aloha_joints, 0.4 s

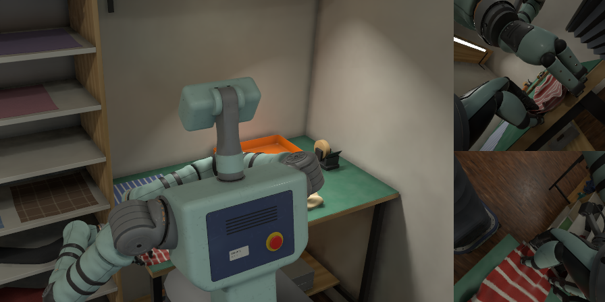R joints 88 6 -83 81 103 -94 32, 366 110 19, 0 -57 -82, 0 82 -57, 16, tips 13 35 105, 17 64 106, 4 64 105. L joints 27 37 -22 90 134 -78 -59, 445 110 19, 0 -61 -79, 0 79 -61, 7, tips 13 -16 105, 17 -34 102, 4 -37 104. Torso joints 196. Base. Camera -855 539 1013, 78 -44 -44, -48 -87 2
[0.474, 0.644, -0.387, 1.571, 2.347, -1.359, -1.036, 0.09, 0.013, -0.016, 0.105, 0.017, -0.034, 0.102, 0.004, -0.037, 0.104, 1.534, 0.105, -1.446, 1.419, 1.799, -1.632, 0.562, 0.20, 0.013, 0.035, 0.105, 0.017, 0.064, 0.106, 0.004, 0.064, 0.105, 0.196, 0.000, 0.000, 0.000]

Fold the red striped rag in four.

[0.476, 0.641, -0.389, 1.572, 2.345, -1.356, -1.036, 0.00, 0.014, -0.027, 0.103, 0.017, -0.034, 0.103, 0.004, -0.036, 0.104, 1.533, 0.107, -1.446, 1.422, 1.798, -1.632, 0.563, 0.12, 0.013, 0.041, 0.104, 0.017, 0.061, 0.105, 0.004, 0.063, 0.105, 0.196, 0.000, 0.000, 0.000]
